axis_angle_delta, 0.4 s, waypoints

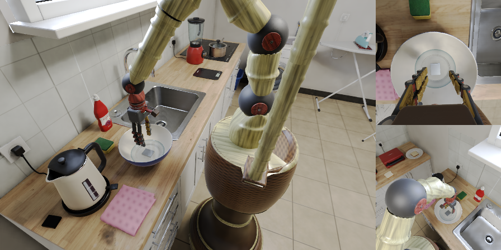R 471 129 1024, 0 -1 -100, 0 -100 1, 62. Camera 49 652 1645, 28 -71 -65, -93 -37 0

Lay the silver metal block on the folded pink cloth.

position: -1.0 1.5 -3.2; rotation: 0.92 -0.01 -0.40 0.6
